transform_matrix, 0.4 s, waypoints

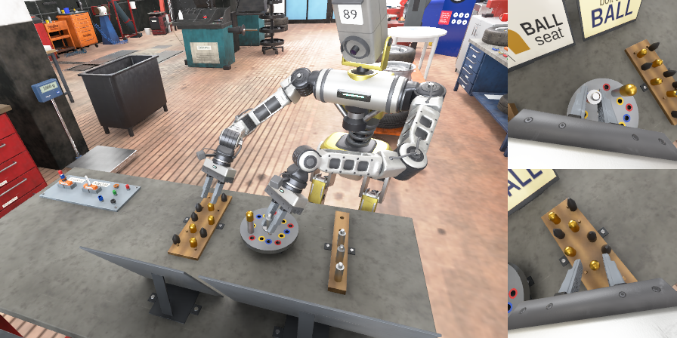R 588 -304 67, 57 -9 -81, -15 -99 0, 38. L 637 -38 114, 53 -24 -81, -40 -91 1, 19. Base. Camera 1109 260 680, -67 -48 -56, -55 83 -5
right matrix: 0.805 -0.147 0.574 0.588 -0.118 -0.989 -0.087 -0.304 0.581 0.002 -0.814 0.067; gripper: 0.038
left matrix: 0.744 -0.404 0.532 0.637 -0.324 -0.915 -0.241 -0.038 0.584 0.007 -0.811 0.114; gripper: 0.019
base: 0.000 0.000 0.000

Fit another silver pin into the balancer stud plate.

right matrix: 0.806 -0.146 0.574 0.588 -0.117 -0.989 -0.087 -0.303 0.581 0.003 -0.814 0.068
left matrix: 0.741 -0.402 0.538 0.642 -0.322 -0.916 -0.241 -0.041 0.590 0.005 -0.808 0.097; gripper: 0.000
